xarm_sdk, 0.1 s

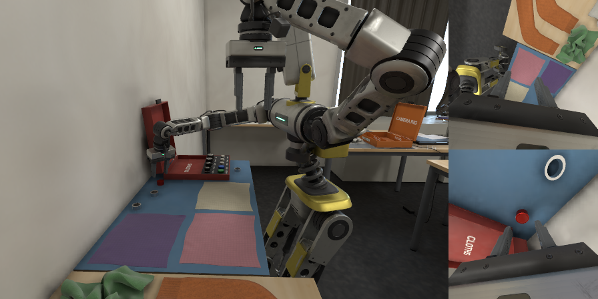R 574 -219 59, 14 -22 -97, 84 55 0, 48. L 314 337 412, 0 0 -100, 100 -2 0, 50. Base. Camera 461 841 466, -16 -95 -28, -99 17 0
right.set_servo_cartesian([574.3, -219.0, 59.2, -179.8, 15.1, 123.2])
right.set_gripper_position(370)
left.set_servo_cartesian([314.2, 336.8, 411.8, -180.0, 0.1, 88.6])
left.set_gripper_position(383)
base.move(0.0, 0.0, 0.0)

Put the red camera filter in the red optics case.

right.set_servo_cartesian([574.4, -219.0, 41.2, -179.7, 15.1, 123.2])
left.set_servo_cartesian([314.4, 336.6, 411.5, -180.0, 0.1, 88.6])
base.move(-0.2, 0.0, 0.0)
